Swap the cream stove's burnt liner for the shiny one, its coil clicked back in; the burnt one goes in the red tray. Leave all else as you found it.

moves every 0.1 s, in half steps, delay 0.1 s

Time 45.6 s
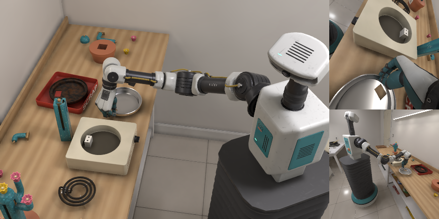C544 R452812566513595528458531415000t515539624i524551625m506552624r490540563l479540556e531765562

Rr500500497l500501498
hold
Rm499480487r500501497l500500498
hold
R503494500r500501498l500501498
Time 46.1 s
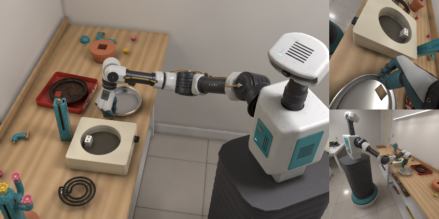C544 R452812566513595528458531415000t515539623i524551625m506551624r490541559l479541553e531765562

R503488500
R504478499r499501499
R504466496500502500500
R505454490
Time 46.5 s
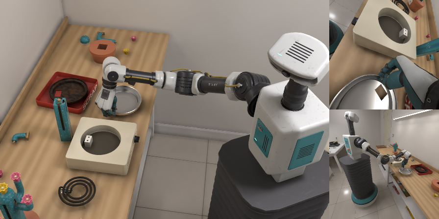C544 R452810566513595528458531415000t515540623i524551625m506552624r490542557l478542552e531764563

R507442475500508500500r500501499l500500499
R509434459500512500500
R512430438499520499500
R508430423499526499500
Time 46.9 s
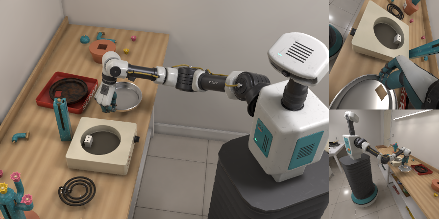C544 R453801562514595527454531417000t515539623i524551625m506552624r490543556l478542551e532762565

R502438409497530500500
R492448405497534500500
R481464404497536500500
R470478404497538500500
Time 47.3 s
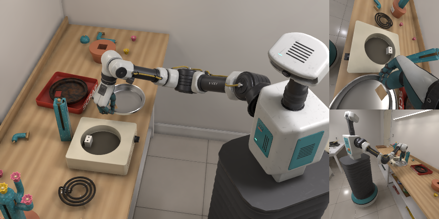C544 R453789545519596522438529427000t515539623i524551625m506552624r490543556l478542551e530764562

R457488407497538500500
R446490411499538501500m499481488
R438492416499536501500
R430492423499534501500
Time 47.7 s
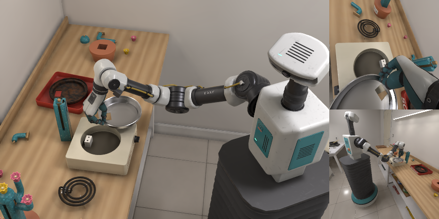C544 R444786527524596514421528445000t515539623i524551625m506552624r490543556l478542551e520771540

R431492436500530500500
R437492449501526501500
R449494465501520501500
R463496477500514503500
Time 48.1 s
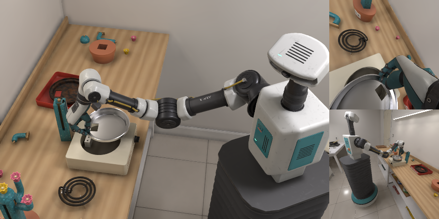C544 R430785513526596507411527463000t515539623i524551625m506552624r490543556l478542551e510766519

R478496488
R490496492500504500500
Rt506545470m499481489
R501496499
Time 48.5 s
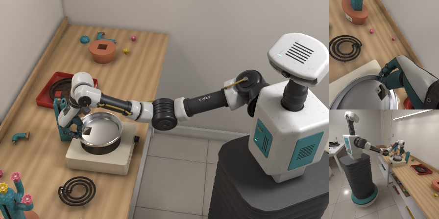C544 R424785510526596505409526469000t515539623i524551625m506552624r490543556l478542551e507761514

hold
hold
hold
R504504499501502501500
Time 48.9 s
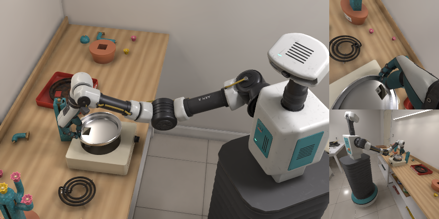C544 R424785510526596505409527469000t514540623i524551625m506552625r490543556l478542551e507761513

R506516497500502503500
R507532496500502503500
R506540497500502503500
R504542499
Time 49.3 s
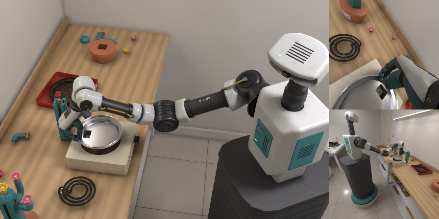C544 R425790509525597505408525470000t514540623i524551625m506552625r490543556l478542551e509764514

R504536499
R504522499
R504510499
hold
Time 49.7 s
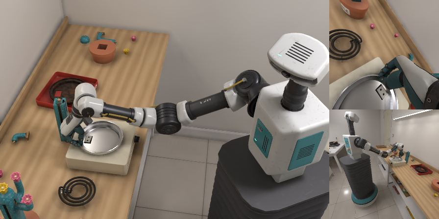C544 R425797509524597504407524471000t514540623i524551625m506552625r490543556l478542551e511768515

hold
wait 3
R501494499
hold
hold
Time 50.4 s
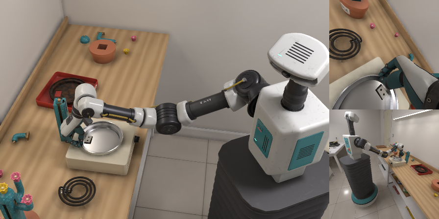C544 R425797509524597505407524471000t514540623i524551625m506552625r490543556l478542551e511768515

hold
R503494500501500501500t503526488i497487494m499489494
Rt501500500i500499500m500499500
R503492500t500498500i500502500m500502500
R504490499t500497500i499504500m501504500
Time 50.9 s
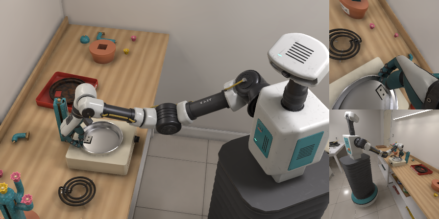C544 R425797509523597505407524471000t514537624i525551625m505553625r490543556l478542551e511768515

R504484499t500492500i500512500m500511500r500499502l500499501
R503478497t501478500i500524500m501523500r500497503l501497503
R501472489499502501500t501474500i501529500m500527500r500498506l501498505
R500468476498506504500t500481500i499521500r500499504
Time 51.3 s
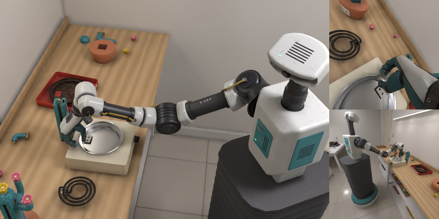C544 R425794509524597505407524471032t515523624i525569626m506570625r490541558l478540553e511767515

R495474453498512510500m500509500l500500502
R492486432498520513500r500500502l500501503
R490504409499526517500r500500502
R491512398500528518500r500500502
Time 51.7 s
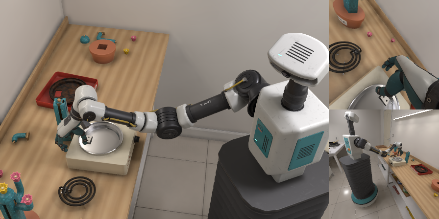C544 R423791499518598501403517481060t515509624i524584626m506584625r490540562l478540557e511768509

R493522393502528520500r500500502l500500501
R494528398502528520500r500500502
R495528408500526518500r500500502
R496522420501524516500l501499501
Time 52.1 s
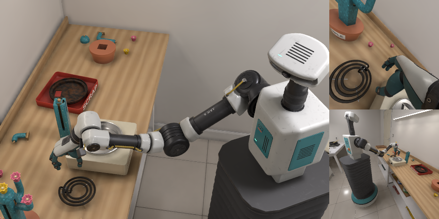C544 R420796478504600500400504500061t514509624i524584626m506584625r490540565l478540558e516772493

R498518438502518511500
R501512453502512509500
R503506473501508507500
R502502485
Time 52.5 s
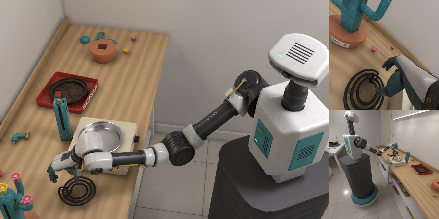C544 R419800467497600501401497512061t514509624i524584626m506584625r490540566l479539559e520772483

hold
hold
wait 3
R503504497
R503512497
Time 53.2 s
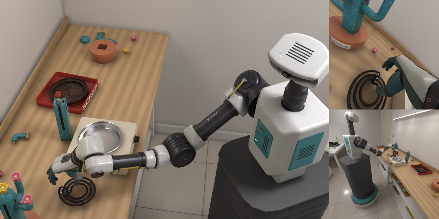C544 R419801466496600501401496513061t514509624i524584626m506584625r490540566l479539559e521773481

R503524497
R503528497
R504530499
R504526499
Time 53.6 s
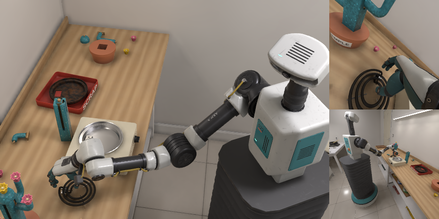C544 R419805465496600501401496513061t514509624i524584626m506584625r490540566l479539559e521773481

R503518500
R501506499
hold
hold
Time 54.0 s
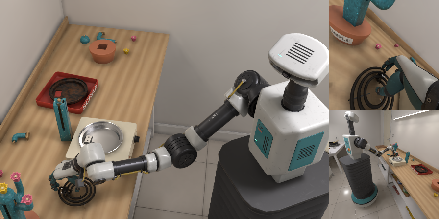C544 R419810465496600501401496513061t514509624i524584626m506584625r490540566l479539559e522774482

Rt501505500i500496500m500495500
hold
Rt500505500i500495500m500495500
Rt500504500i500495500m500495500
Rt500504500i500495500m500495500
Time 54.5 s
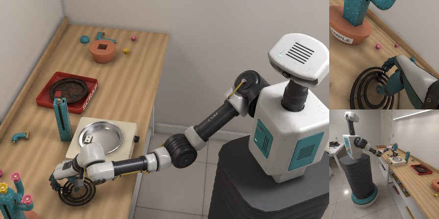C544 R419810465496600501401496513052t515513624i524580626m506579625r490540566l479539559e522774482

R503498500t500504500i500495500m500495500
Rt500504500i500494500m500501500
Rt500499500i500494500
Rt500509499i499496499m500495499
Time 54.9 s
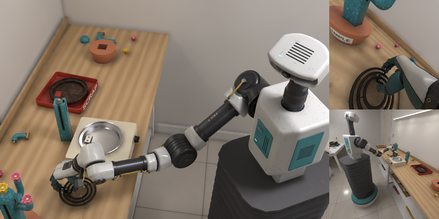C544 R419810465496600501401496513044t515517624i524575626m506575626r490540566l479539559e522774482

Rt502529492i498487496m500484495r500500498l500500498
Rt505547482i498478493m500476491r500500497
Rt506550478i498474492m499476490l501500497
Rt506548478i497472491m499474489r500500497
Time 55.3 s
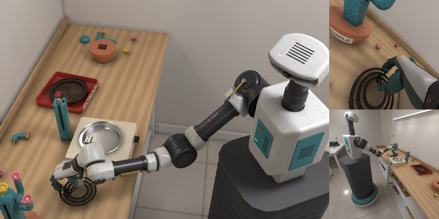C544 R419810465496600501401496513038t515521624i524573625m506573625r490540564l479539558e522774482

R501498499t506548478m499473489r500500497l501501498
Rr500500497l500500498
Rr500500497l500500498
hold
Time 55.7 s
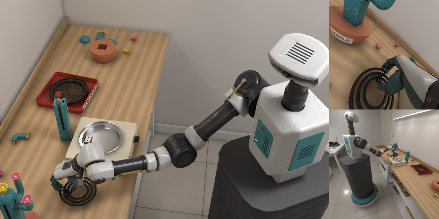C544 R419810465497600501401497513037t515521624i525572625m506572625r490540561l479540555e522774482

Rt507549477r500501497l500501498
hold
hold
R504492499r499501499l500501499
R503482500
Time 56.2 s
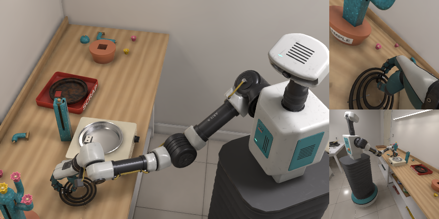C544 R419810465497600501401497513037t515521624i525572625m506572625r490541557l479540552e521774482

R503468503
R505452509m499475489r500501499l500501499
R509438519500500500500
R513426532
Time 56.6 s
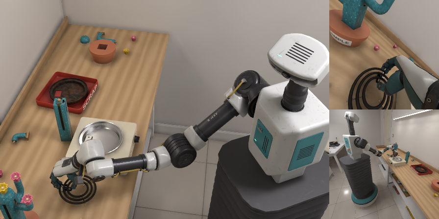C544 R419805466496600501401496513037t516520624i525572625m506572625r490542557l478542552e521774482

R513414545
R517412558499502499500
R523428573500502497500
R527448589
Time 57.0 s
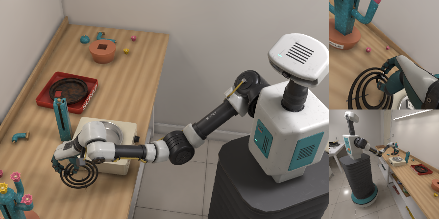C544 R421790475496600501401496513037t516520624i524572625m505572625r490542556l478542551e520774486

R530472599500500497500
R530484602500502497500
R533494605
R532494601500502497500
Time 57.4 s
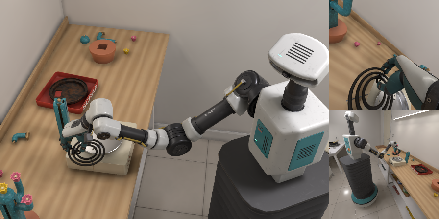C544 R427784494498600501401497514037t516520624i524572625m505572625r490542556l478542551e519778500

R529496592
R524496581500500497500
R520500560
R513500542
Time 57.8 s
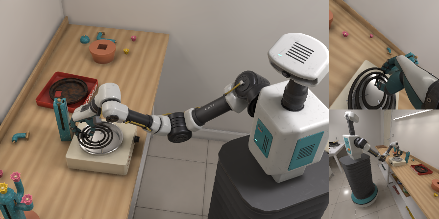C544 R432784513499600501401499515037t516520624i524572625m505572625r490542556l478542551e522781518

R510500523
R505498512499502499500
R504498502
R503498500
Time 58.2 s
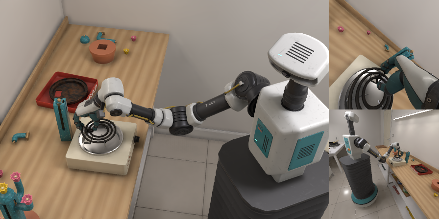C544 R434785519499600500401499515037t516520624i524572625m505571625r490542556l478542551e523781526

hold
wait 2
R503496500
R503500500
R503506500500500497500
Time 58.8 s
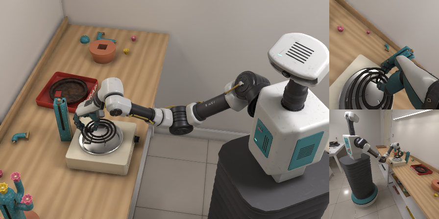C544 R434785519500600500401500515037t516520624i524572625m505571625r490542556l478542551e524781526

R503512500
R503518500500498494500
R503520500t505550476r500501500
R501516501499500496500
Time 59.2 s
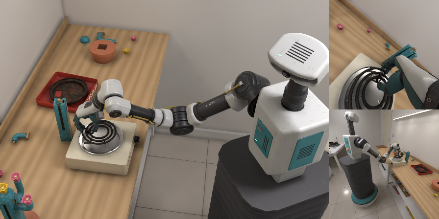C544 R434788519502600500401502515037t516520624i524572625m505571625r490542556l478542551e524782526

R503512500
R503504500
hold
hold
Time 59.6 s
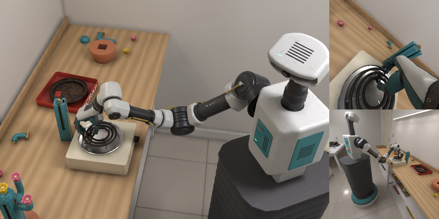C544 R434792520504600500401504515037t515520624i524572625m505572625r490543556l478542551e525783527

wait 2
R501496499
R502498496
R500498494
R500500494
R500500497
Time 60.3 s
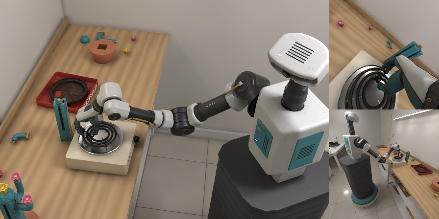C544 R434792519504600500401504515037t515520624i524572625m505572625r490543556l478542551e525783526

R503504497
R503504497
R503506497
R501504499
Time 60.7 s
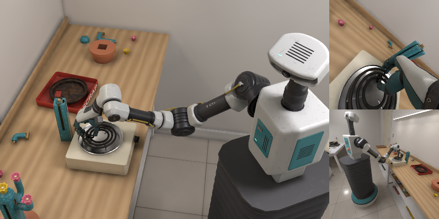C544 R433794519504600500401504515037t515520624i524572625m505572625r490543556l478542551e525783526

R503504500
hold
hold
hold
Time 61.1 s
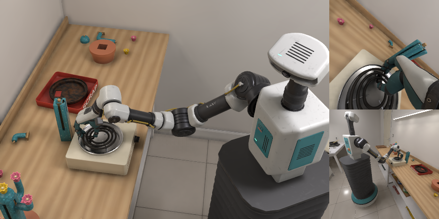C544 R433795519504600500401504515037t514520624i524571625m505572625r490543556l478542551e526784526

Rt504539486i497479494m500481493
Rt501514497i499493498m500493498
R503492497t500499500i500501500m500501500
R503490497t500497500i500503500m500503500
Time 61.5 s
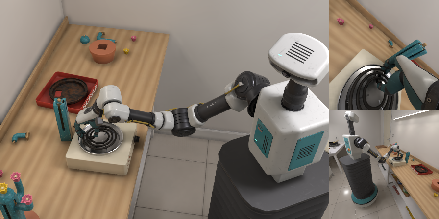C544 R433795519504600500401504515038t514519624i524572625m505572625r490543556l478542551e526784526

R503486497t500496499i500505500m500505500
R503484500t501486499i500516500m500516500r500499502l501498502
R503480500t501489500i500513500m501513500r500498506l500499503
R501476499t501494500i499507500m501506500r500499504l501498505
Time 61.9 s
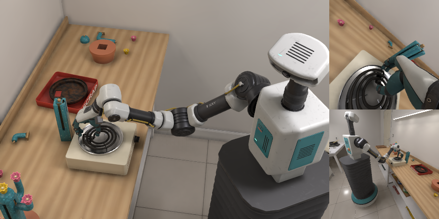C544 R433793519504600500401504515059t515510624i525583626m505583626r490542557l478541552e525783526

R503474497i499499500r500499503l500499503
R507476499t500502500r500500502l501498503
R519480497i500499500l501499503
R533486495501500501500r500500502
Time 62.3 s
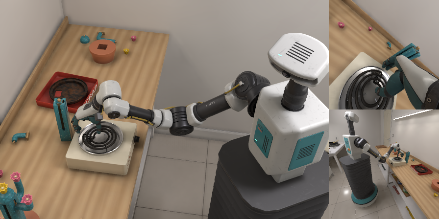C544 R434789519504600500401504515063t515507624i524585625m506586625r490541562l479539557e524782526

R541492492500498503500r500500502l500500502
R544498492500498503500r500500502
R536504495r500500502l500500501
R526510496501500501500
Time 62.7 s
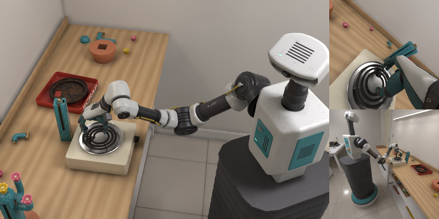C544 R441789518502600500401502514063t515508624i524585625m506586625r490541565l479539559e528785529

R511512498r500499501
R506514497
R501512499
R503512497
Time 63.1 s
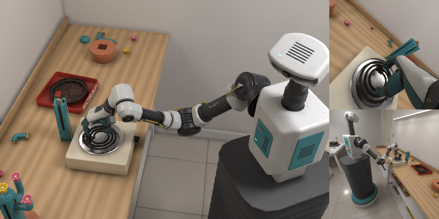C544 R443792518501600500401501514063t515508624i524585625m506586625r490540566l479539559e531787530

R501508499
R504510499
R504512499
R504514499
